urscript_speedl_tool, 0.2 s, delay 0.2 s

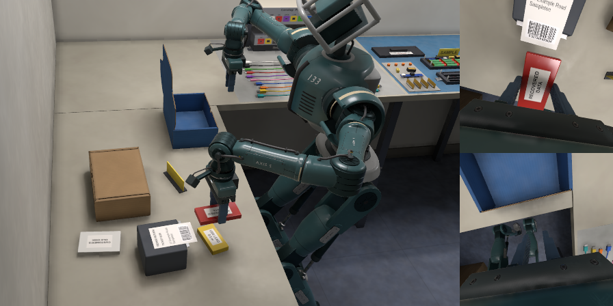R 79 943 1721, 0 100 0, -24 0 97, 26. L 51 981 1096, 1 100 0, -34 1 94, 58. Base. Camera 1105, 5 58 81, 100 -8 0

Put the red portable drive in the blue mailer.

speedl(in_tool([0.000, 0.000, 0.000, 0.00, 0.00, 0.00]), a=5) # right
rq_move(194) # right
speedl(in_tool([-0.034, 0.292, -0.002, -0.02, 0.01, 0.11]), a=5) # left
rq_move(131) # left
set_base([0.000, 0.000, 0.00])
